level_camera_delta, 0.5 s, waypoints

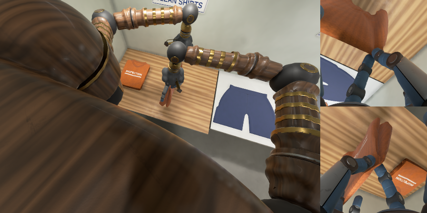R 71 624 366, 1 100 4, -86 -1 51, 2, tips 0 -8 179, 115 0 177, 0 13 181, -116 0 177. L 141 623 588, -1 100 -3, -86 1 51, 0, tips 0 9 182, 116 0 177, 0 -10 183, -116 0 177. Base. Head 38 70. Camera 1854, 0 94 33, 100 0 0

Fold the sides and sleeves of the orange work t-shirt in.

R501496500500500500498t500525482i500500500m500460471r500500500 L500496500t500469479i500500500m500544468r500500500 B500500500
